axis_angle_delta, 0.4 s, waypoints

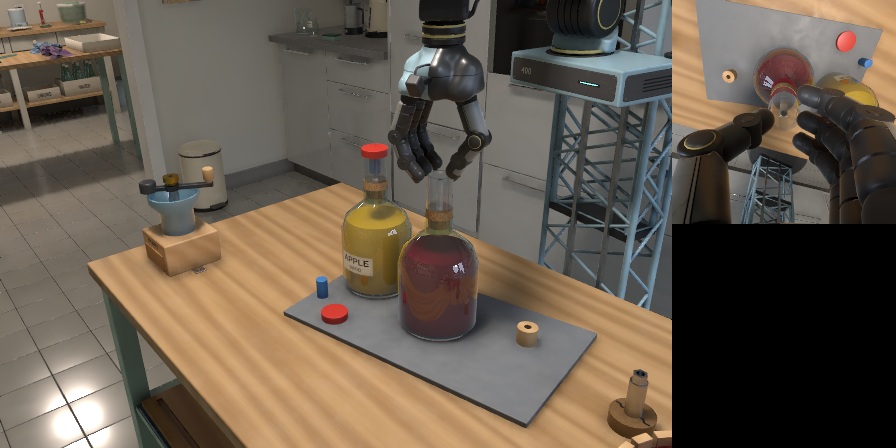R 773 431 291, 0 -1 -100, 49 -87 1, 24, tips 0 -23 174, 30 22 178, 0 25 178, -30 22 178. Camera 1283 1158 600, -38 -83 -42, -90 43 -5

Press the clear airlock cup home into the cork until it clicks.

position: 0.3 -0.3 1.2; rotation: -0.98 0.13 -0.12 0.8; gripper: 2.7; thumb: 0.0 -0.4 0.1; index: 0.0 0.4 0.0; middle: 0.0 0.1 0.0; ring: 0.0 0.4 0.0
